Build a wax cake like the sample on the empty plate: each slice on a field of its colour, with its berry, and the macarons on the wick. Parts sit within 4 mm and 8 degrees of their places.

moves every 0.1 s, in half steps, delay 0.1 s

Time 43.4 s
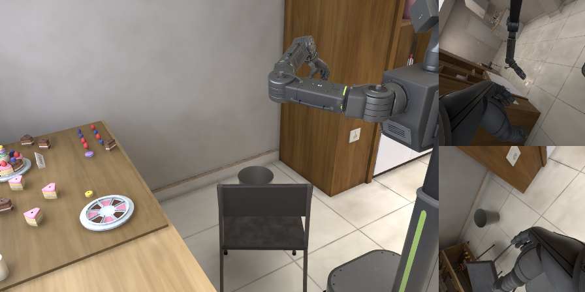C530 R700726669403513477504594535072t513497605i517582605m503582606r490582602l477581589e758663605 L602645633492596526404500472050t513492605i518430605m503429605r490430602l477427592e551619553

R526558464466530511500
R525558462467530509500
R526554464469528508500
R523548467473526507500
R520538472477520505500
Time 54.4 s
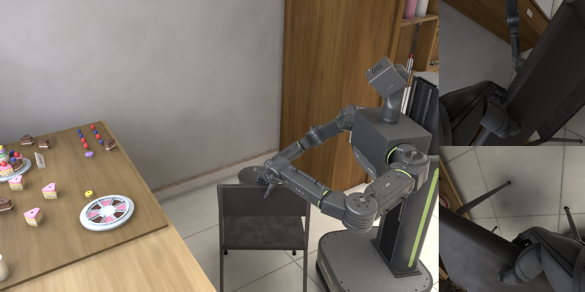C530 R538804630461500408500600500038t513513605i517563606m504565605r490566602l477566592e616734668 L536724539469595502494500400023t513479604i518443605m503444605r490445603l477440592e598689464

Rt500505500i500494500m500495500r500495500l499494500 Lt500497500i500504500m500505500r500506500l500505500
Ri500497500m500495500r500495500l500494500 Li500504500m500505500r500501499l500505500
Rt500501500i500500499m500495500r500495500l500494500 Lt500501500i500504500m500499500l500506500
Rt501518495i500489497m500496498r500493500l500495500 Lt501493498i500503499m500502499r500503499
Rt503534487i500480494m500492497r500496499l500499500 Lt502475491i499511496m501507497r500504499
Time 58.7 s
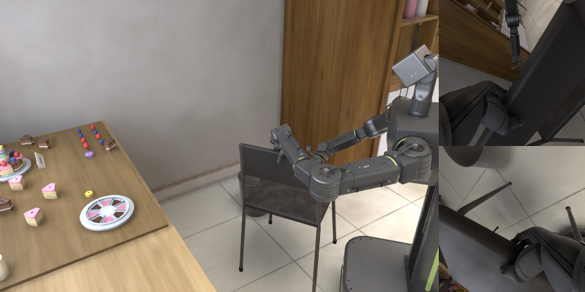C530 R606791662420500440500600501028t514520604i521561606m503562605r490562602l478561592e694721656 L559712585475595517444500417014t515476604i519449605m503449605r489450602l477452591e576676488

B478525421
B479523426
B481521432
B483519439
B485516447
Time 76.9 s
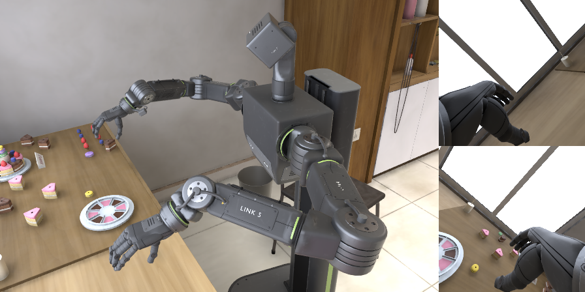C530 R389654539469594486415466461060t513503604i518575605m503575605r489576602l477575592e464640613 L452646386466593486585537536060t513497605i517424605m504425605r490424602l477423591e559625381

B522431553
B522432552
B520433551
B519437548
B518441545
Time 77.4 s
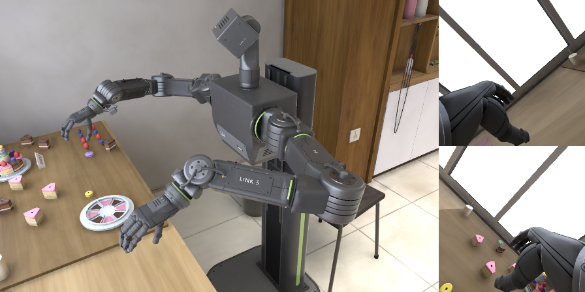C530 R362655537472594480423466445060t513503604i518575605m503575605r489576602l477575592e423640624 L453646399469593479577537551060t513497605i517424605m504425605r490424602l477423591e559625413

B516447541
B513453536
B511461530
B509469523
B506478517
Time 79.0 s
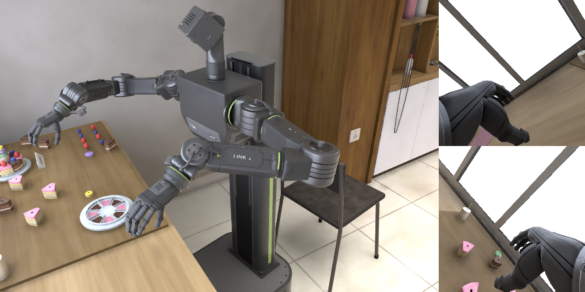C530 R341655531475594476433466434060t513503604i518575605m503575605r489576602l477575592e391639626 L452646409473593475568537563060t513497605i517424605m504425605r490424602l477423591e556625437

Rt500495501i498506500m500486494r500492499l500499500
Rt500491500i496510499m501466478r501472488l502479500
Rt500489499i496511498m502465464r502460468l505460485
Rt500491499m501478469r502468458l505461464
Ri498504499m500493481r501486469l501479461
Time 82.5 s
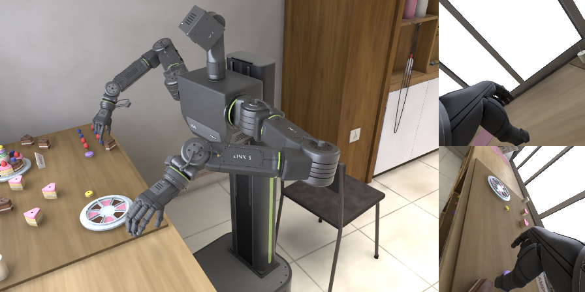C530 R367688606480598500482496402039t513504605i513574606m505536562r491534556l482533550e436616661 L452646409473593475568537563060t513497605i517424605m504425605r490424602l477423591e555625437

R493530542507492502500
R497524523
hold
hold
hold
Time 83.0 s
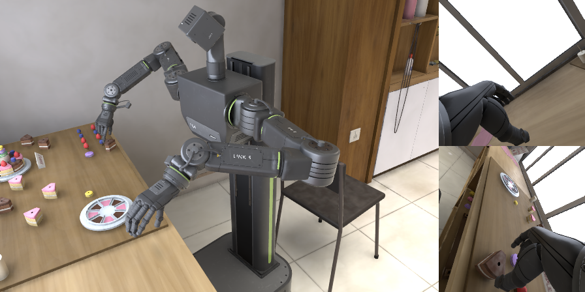C530 R365694613479598502487500401039t513504605i513574606m505536562r491534556l482533550e436618662 L452646409473593475568537563060t513497605i517424605m504425605r490424602l477423591e555625437

hold
R503510503500494500500
R504522504500488500500
R504532504
R503532503501492501500t500502500i500498500
R501526501t500507500i500492500
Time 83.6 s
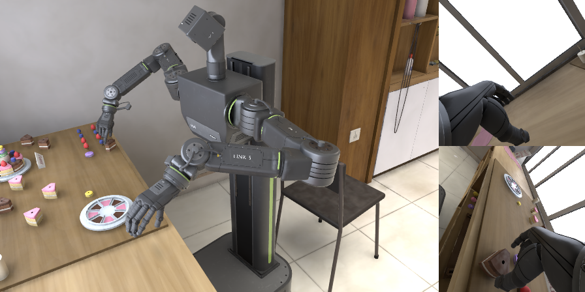C530 R365698614479598501492500400039t513504605i513574606m505536562r491534556l482533550e434620661 L452646409473593475568537563060t513497605i517424605m504425605r490424602l477423591e555625437

R501518501t500511500i500489500
R503508500500500500500t500510500i500489500
Rt500508500i500495500
Rt500501500
R501500501t501507499i501491498m500500498r500500498l500500498
Rt501512498i501485497m501500497l501500498
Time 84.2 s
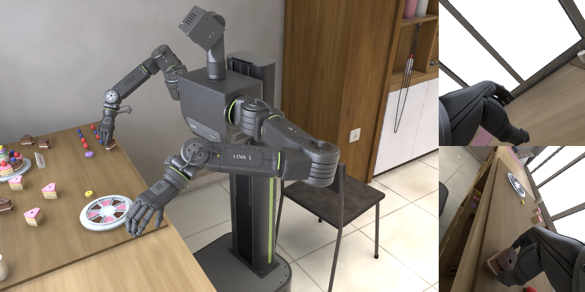C530 R366701614479598502493500400027t512511605i513566606m505536562r491534556l482533550e433621661 L452646409473593475568537563060t513497605i517424605m504425605r490424602l477423591e555625437

Rt501514498r500500497
Rt501516497i501484497m500500497l501500498
Ri502484497m500500497r500500498
Rr500500498l500500498
R501496499m500500497r500500498l500500498
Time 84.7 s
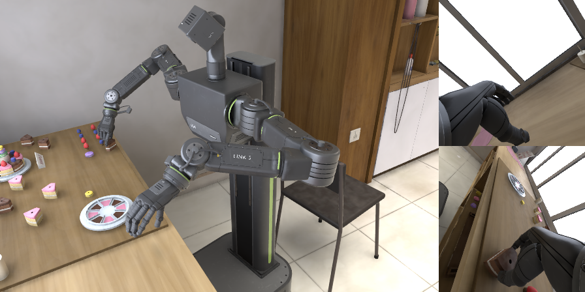C530 R365701614479598502493500400026t512512604i512564605m505536558r492534552l482533547e433621661 L452646409473593475568537563060t513497605i517424605m504425605r490424602l477423591e555625437

R503484494500498500500
R505472485500494500500m500500497r500500498l500501498
R509466455497484500500
R514466422494474500500
R516476398489464500500m500501499r500501498l500501499
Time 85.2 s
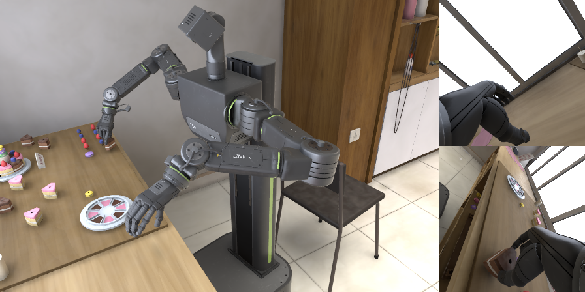C530 R366697610479598500498500400026t512512604i513564605m505536554r492534550l482534544e432620661 L452646409473593475568537563060t513497605i517424605m504425605r490424602l477423591e555625437

R518484391484460498500
R516490393479460498500
R518490397476460495500
R516492398476460495500
R515492397477460494500m500501499r500501499l500500499
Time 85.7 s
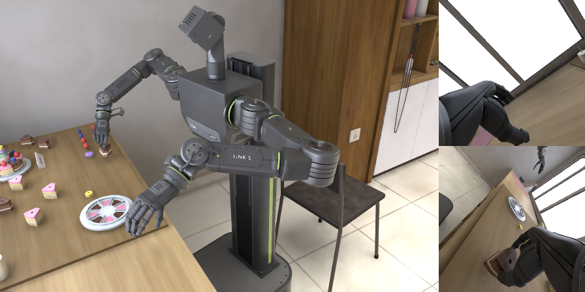C530 R369694586483597482527487405026t512512604i513564605m505537553r492535548l482535543e420626656 L452646409473593475568537563060t513497605i517424605m504425605r490424602l477423591e556625437

R516492390480458494500
R517490384486458494500
R518490377492458497500
R520490373500458500500
R521490369507460507500
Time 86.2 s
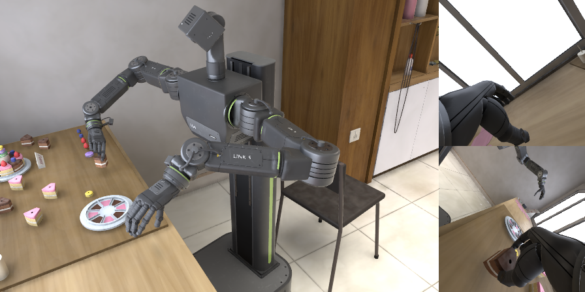C530 R373693564494595468551476418027t512512604i513564605m505538552r492536547l482535543e407629646 L452646409473593475568537563060t513497605i517424605m504425605r490424602l477423591e556625437

R522490370514462512500
R522488373517466517500
R522488376519466520500e432498385
R522488376521468524500e438490374
R521490377519468526500e445482364
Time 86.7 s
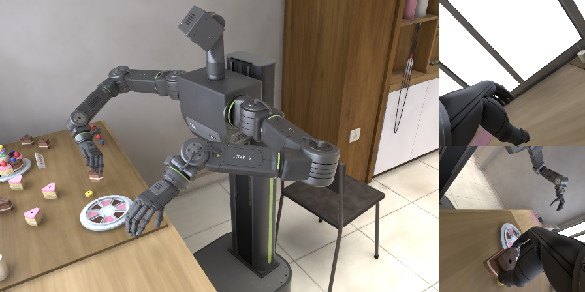C530 R377691533494597478576490436027t512512604i513564605m505538552r492536547l481535543e387632619 L452646409473593475568537563060t513497605i517424605m504425605r490424602l477423591e556625437

R521492380515468524500
R521496389511468520500
R519508407505472514500
R516520430503478509500
R509524458
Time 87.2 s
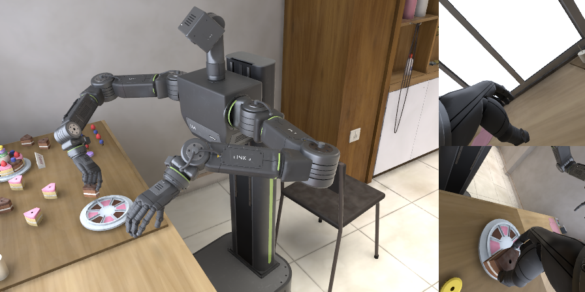C530 R380690511484598485588508453027t512512604i513564605m505538552r492536547l481535543e381630597 L452646408473593475568537563060t513497605i517424605m504425605r490424602l477423591e556626437

R503522480499494501500
R500514494
R500506500
hold
hold
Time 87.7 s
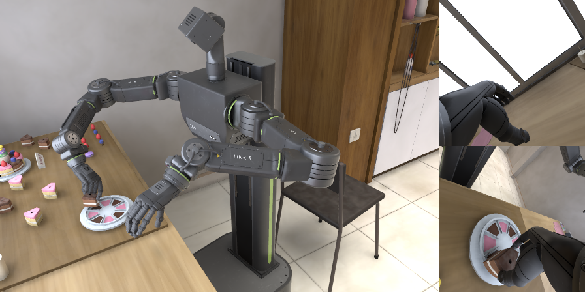C530 R381695505483597484591509459027t512512604i513564605m505538552r492536547l481535543e380633590 L452646409473593475568537563060t513497605i517424605m504425605r490424602l477423591e556626437

hold
R506500500
R508504500
R513506499
R513506499499502501500
R513506499
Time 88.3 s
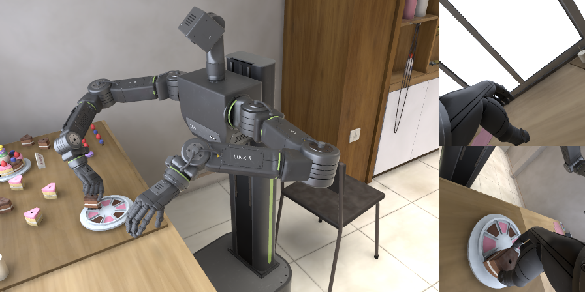C530 R383696505483597484591509459027t512512604i513564605m505538552r492536547l481535543e380633589 L452646409473593475568537563060t513497605i517424605m504425605r490424602l477423591e556626437

R513504499499502499500
R508504500497500494500
R501504501495500489500
R496506504493500487500
R494508506495500489500
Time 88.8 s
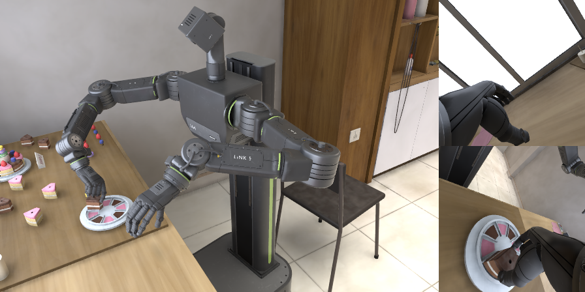C530 R384697504488597482591504458027t512512604i513564605m505538552r492536547l481535543e380635590 L452646409473593475568537563060t513497605i517424605m504425605r490424602l477423591e556626437

R496508504
hold
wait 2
Rt501511499i501489499
Rt500503500i500497500
Rt500499500i500501500
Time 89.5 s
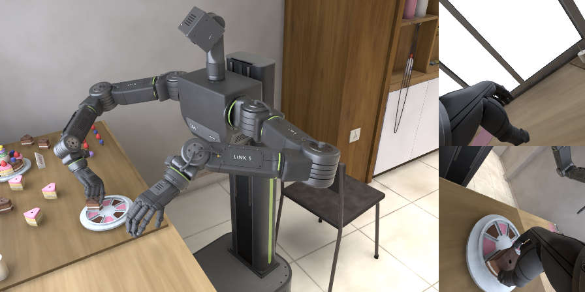C530 R383698504490598480591501458027t513512604i513565605m505538552r492536547l481535543e380637590 L452646409473593475568537563060t513497605i517424605m504425605r490424602l477423591e556626437

Rt500499500i500501500
Rt500498500i500502500
Rt500498500i500502500
Rt500495500i500506500m500499502r500500501l500500501
Rt500497500m500499505r500500503l500499503
Rm500500506r500499503l501498505
Rm500500505r500499505l500499503
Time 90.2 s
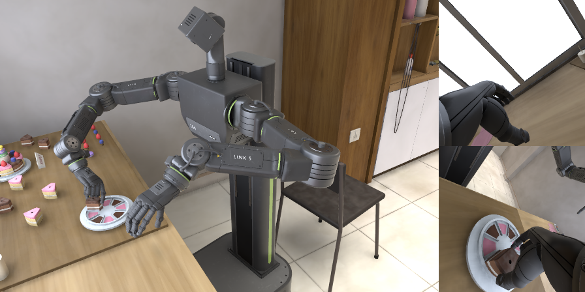C530 R383698504490598481591501458036t512506604i513572605m505537555r492535549l481534544e380637590 L452646409473593475568537563060t513497605i517424605m504425605r490424602l477423591e556626437

R501496501m500500505r500500503
R501484501m500499504r500500503l500500501e499486496
R503464503
R501438504r500500502
R501420504l500500501
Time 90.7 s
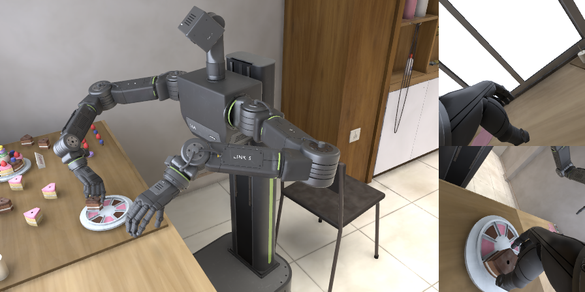C530 R384695504490598480591501458036t512506604i513572605m505537562r492535553l482533547e380633591 L452646409473593475568537563060t513497605i517424605m504425605r490424602l477423591e556625437

R501418501r500500501l500500501
R501428501r500499501l500500501
R501448501l501500502
R501466501
hold
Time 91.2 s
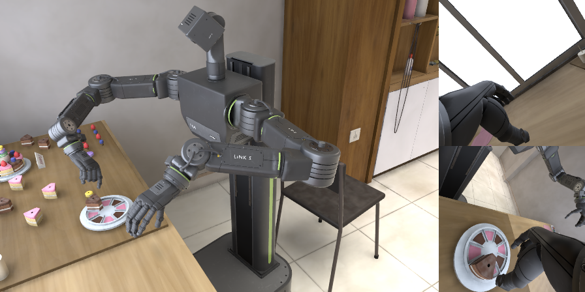C530 R384680504490598480591501458036t512506604i513572605m505536562r492534555l482533549e380628592 L452646409473593475568537563060t513497605i517424605m504425605r490424602l477423591e556625437

R501492501
hold
hold
hold
R500500503 B500499501
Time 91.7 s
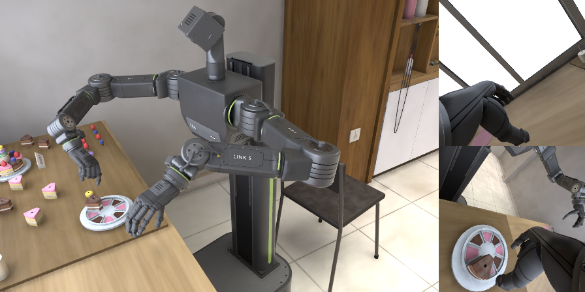C530 R384678504490598481591501458036t512506604i513572605m505536562r492534555l482533550e380628592 L452646409473593475568537563060t513497605i517424605m504425605r490424602l477423591e556625437

B498493504
B496483511
B493471520
B491459527
B489449533
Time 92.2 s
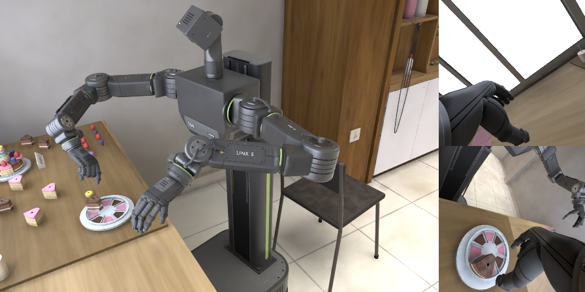C530 R382678508491598480593501463036t512506604i513572605m505536562r492534555l482533550e374628596 L456646416474593474565537566060t513497605i517424605m504425605r490424602l477423591e557625450

B488442538
B488437542
B487434544
B487433545
B487435544
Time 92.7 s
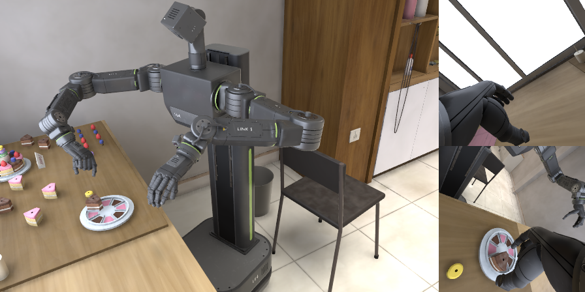C530 R374679518494598479597501475036t512506604i513572605m505536562r492534555l482533550e357628603 L460646436478593470555537574060t513497605i517424605m504425605r490424602l477423591e556625479

B488439541
B488445537
B490453531
B492463525
B494474518
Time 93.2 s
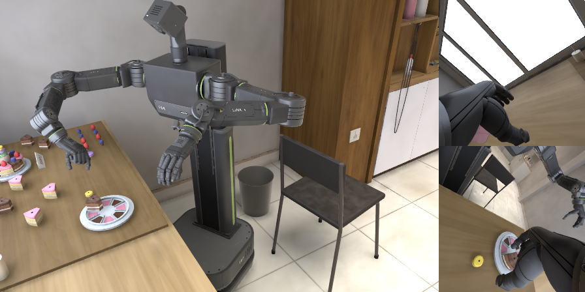C530 R365679527497598478599500489036t512506604i513572605m505536562r492534555l482533550e334628609 L461646459482593467544537581060t513497605i517424605m504425605r490424602l477423591e551625519

B496485510
hold
hold
hold
hold
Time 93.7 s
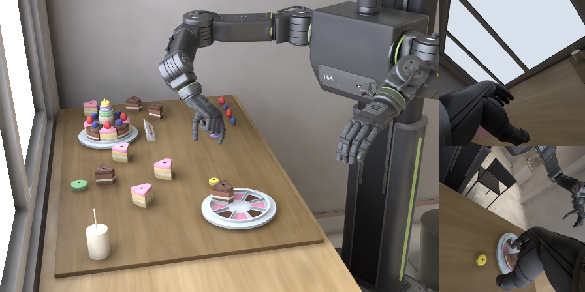C525 R493667612491598480592501462036t512506604i513572605m505536562r492534555l482533550e486617700 L566635519474593474566537566060t513497605i517424605m504425605r490424602l477423591e668614552

hold
hold
hold
hold
R485498506500506500500t500498500i500502500
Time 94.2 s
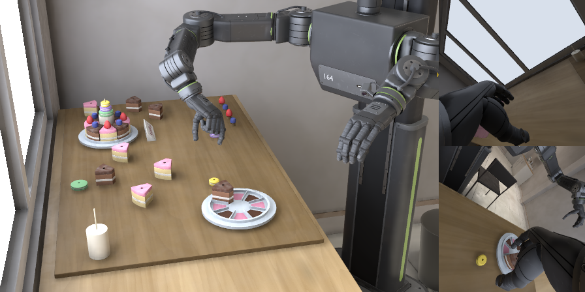C525 R493667612491598480592501462036t512506604i513572605m505536562r492534555l482533550e486616700 L565634519474593474566537566060t513497605i517424605m504425605r490424602l477423591e668614552

R465496513498514499500
R431494526496528498500
R406492535494538499500
R390490542494546499500
R387490548494548499500e505498546
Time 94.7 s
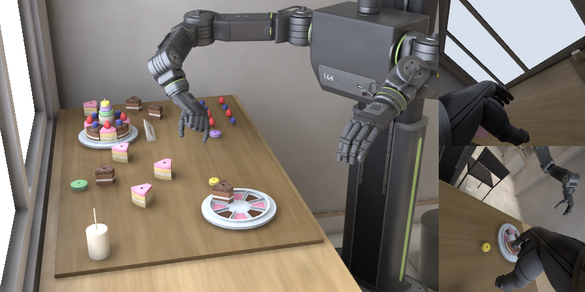C525 R478666617488597480583498444039t512504604i512574605m505536562r492534555l482533550e486617707 L565634519474593474566537566060t513497605i517424605m504425605r490424602l477423591e668614552

R390490551494548499500e505494544
R392488552493548501500
R397490555493548501500
R399490559493550501500
R403490561495550502500
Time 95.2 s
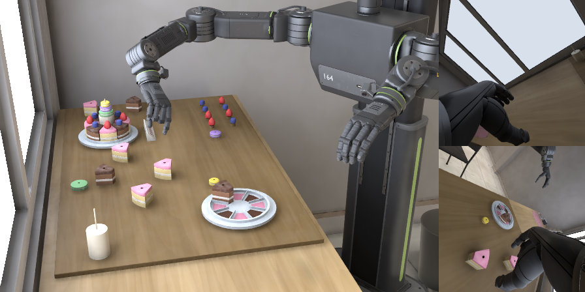C525 R454664628482596480557494418039t512504604i512574605m505536562r492534555l482533550e488617716 L565634519474593474566537566060t513497605i517424605m504425605r490424602l477423591e668614552

R405490564495550502500
R410488565494548503500e507494533
R414490569494548503500e511494534
R418488571494548503500e511492534
R422490576494550503500
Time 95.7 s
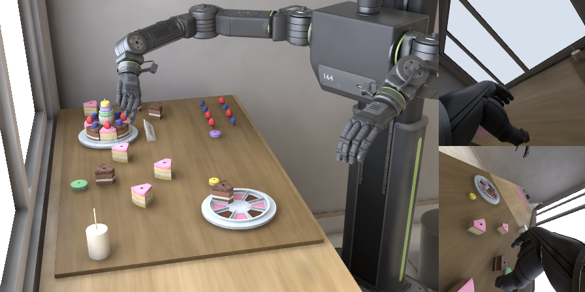C525 R436662641475595484528491404039t512504604i512574605m505536562r492534555l482533550e489617722 L565634519474593474566537566060t513497605i517424605m504425605r490424602l477423591e668614552

R424490577495550504500
R427490579494550506500
R432490582494548506500
R435488585496548507500
R439488587497548505500
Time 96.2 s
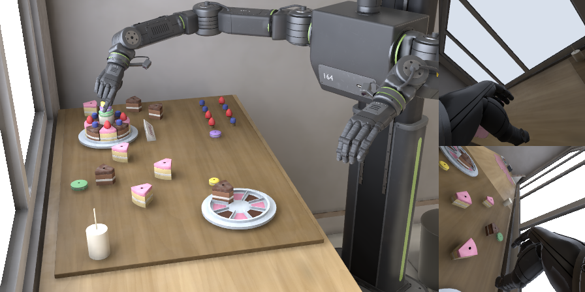C525 R418660660467594491488486402039t512504604i512574605m505536562r492534555l482533550e493616731 L565634519474593474566537566060t513497605i517424605m504425605r490424602l477423591e668614552

R442488589497550505500
R445490593496550507500
R448494595496550507500
R451508598498548508500
R454522600499548506500e510498519 Le497500501
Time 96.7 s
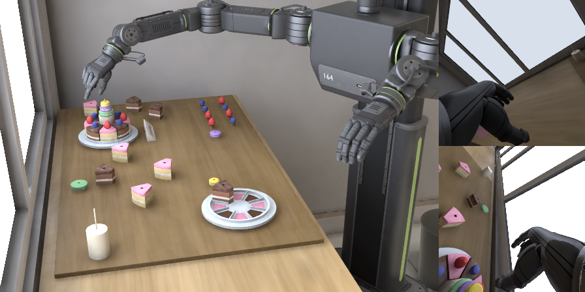C525 R405659680461592502454483413039t512504604i512574605m505536562r492534555l482533550e496616737 L565634520474593474566537566060t513497605i517424605m504425605r490424602l477423591e668614552

R458536605499548506500
R460544606499550506500
R465550609501550507500
R469552611501550507500
R472552614502548508500
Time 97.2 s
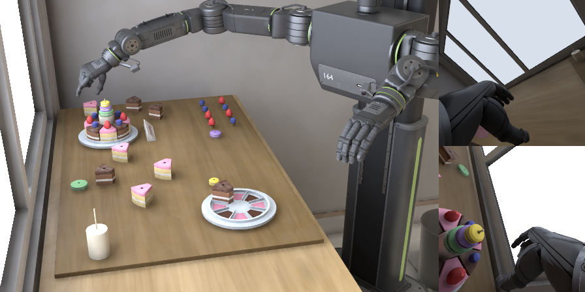C525 R397668704461591516427480435039t512504604i512574605m505536562r492534555l482533550e498617740 L565634520474593474566537566060t513497605i517424605m504425605r490424602l477423591e668614552

R473550615502548508500
R478550616502548508500
R481548613501546507500
R487544598502538505500
R491540579503530504500
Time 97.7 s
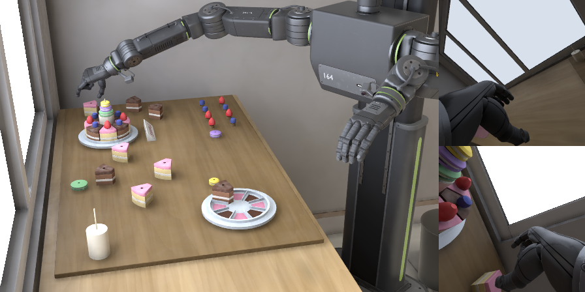C525 R391679728464589529410476463039t512504604i512574605m505536562r492534555l482533550e497621739 L565634520474593474566537566060t513497605i517424605m504425605r490424602l477423591e667614552

R494532552503520504500
R498526529
R501516510502506501500
R503506504
hold
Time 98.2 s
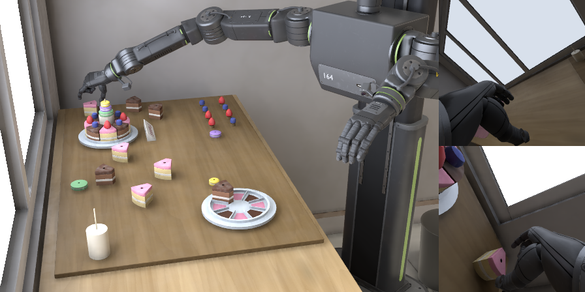C525 R391685735466588533408475471039t512504604i512574605m505536562r492534555l482533550e496624737 L565634520474593474566537566060t513497605i517424605m504425605r490424602l477423591e667614552

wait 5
R504496497
hold
hold
hold
R502504501500490500500
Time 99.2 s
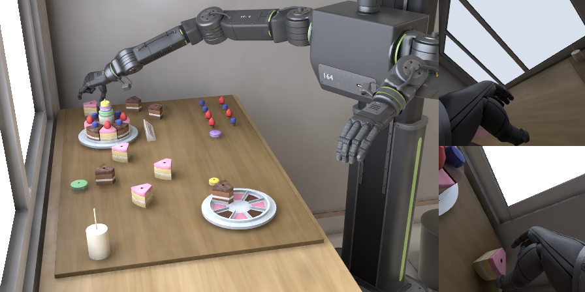C525 R391684735466588533407475472039t512504604i512574605m505536562r492534555l482533550e496624737 L565634520474593474566537566060t513497605i517424605m504425605r490424602l477423591e667614552

R499510502500482500500
R498518504500480500500
R499522502
R499524502500494500500e494510478
R502524501t500503500i500498500
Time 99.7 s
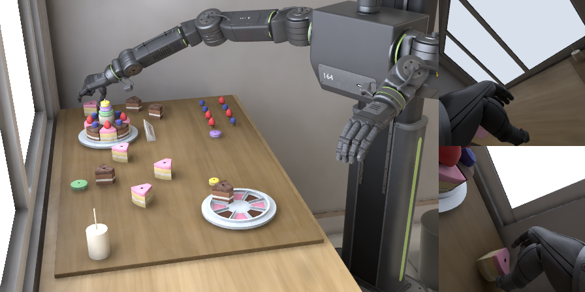C525 R390688735463588530411475463039t512504604i512574605m505536562r492534555l482533550e495626734 L565634520474593474566537566060t513497605i517424605m504425605r490424602l477423591e667614552

R502516501t500509500i500492500
R502512501t500512500i500488500
R503506499t500507500i500492500
Rt501504500
Rt502509499i501491499m500500498r500500498l500500498
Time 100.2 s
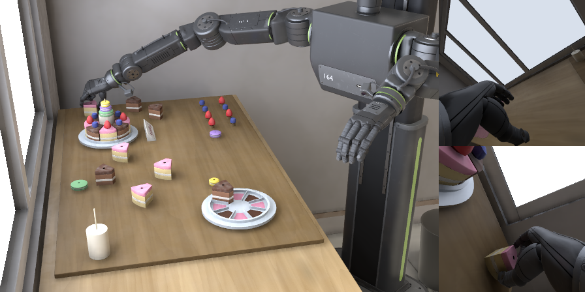C525 R390691735463588530411475462028t511511605i512567606m505536562r492534555l482533550e494627732 L565634520474593474566537566060t513497605i517424605m504425605r490424602l477423591e667614552

Rt502514498i502486498m500500497
Rr500500497
Rt502516498i502483497m500500497l501500498
Rr500500498
Rm500500497r500500498l500500498
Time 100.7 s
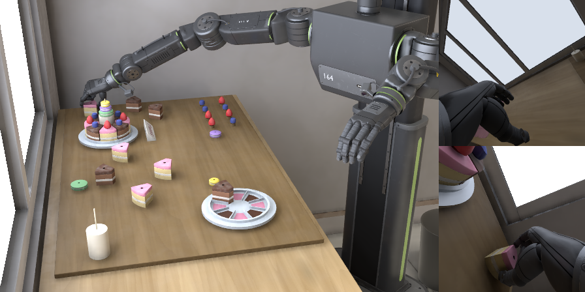C525 R390691735463588530411475462026t511513604i513566605m505537558r492534552l483533547e494627732 L565634519474593474566537566060t513497605i517424605m504425605r490424602l477423591e667614552

Rr500500498l500500498
R503498499
R503484495499498502500t503516497m500500498r500500498l500500498
R507468483499496502500
R512446457500492500500
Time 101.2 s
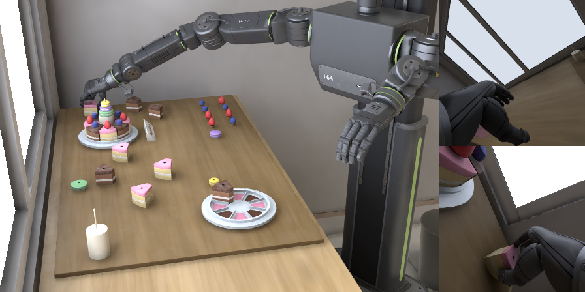C525 R390690734463588529411475461026t513512604i513566605m505537555r492534549l482533544e495626733 L565634520474593474566537566060t513497605i517424605m504425605r490424602l477423591e667614552

R519428428500488500500i501484497m500501498r499501499l500501499
R524414406500484500500
R529410397500480500500
R532408396500480500500r500501499l500501499
R533410397501480498500
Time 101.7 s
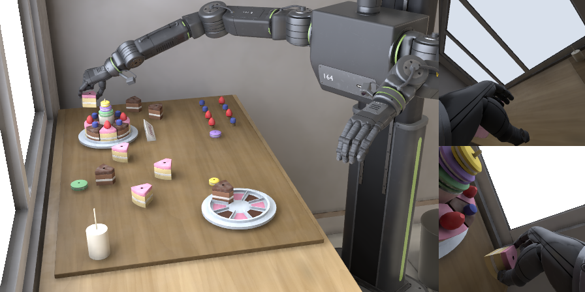C525 R394673716460588525416476451027t513512604i512566605m505538553r491535548l482534543e498619741 L565634520474593474566537566060t513497605i517424605m504425605r490424602l477423591e667614552

R535410398501480498500
R538412398501478498500
R543426393501476498500
R548446387501476498500e493484487
R554474381501474498500t500516498r500501499e489484483 Le497496501
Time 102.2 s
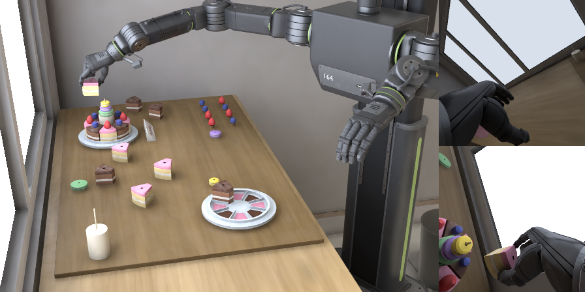C525 R402656693457588520425477438027t513512604i512566605m505538553r492535547l482535543e499615742 L565634520474593474566537566060t513497605i517424605m504425605r490424602l477423591e667614552

R557494379501474498500
R564508380501472498500
R567514382499472497500
R572516385499472497500
R576518387501474498500
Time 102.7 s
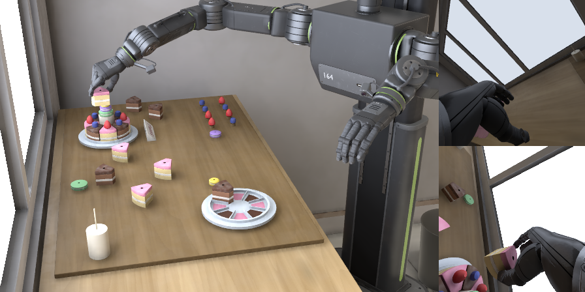C525 R415657667455589512438478425027t513512605i512566605m505538553r492536547l482535543e496614737 L565634519474593474566537566060t513497605i517424605m504425605r490424602l477423591e668614552

R581518389501472498500e484496466
R584518393501472498500t499517497i502485498e482494463
R586516397501472498500e484494466
R592516400501472498500e483498464
R594516403501472498500e482502458
